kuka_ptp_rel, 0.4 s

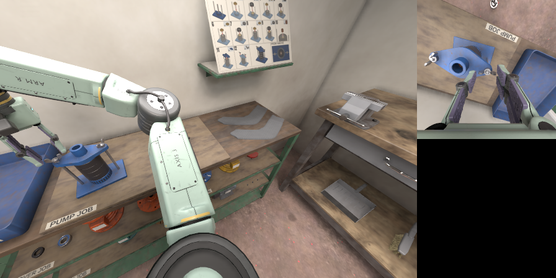R joints -10 110 -71 80 -73 111 -126, 547 425 193, 0 0 -100, -67 74 0, 42. Torso joints 571. Base. Camera 239 -8 487, 74 -7 -67, -9 -100 0

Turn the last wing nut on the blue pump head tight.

PTP_REL {A1 0.92, A2 -0.11, A3 -1.76, A4 1.68, A5 0.62, A6 -2.24, A7 -30.84}
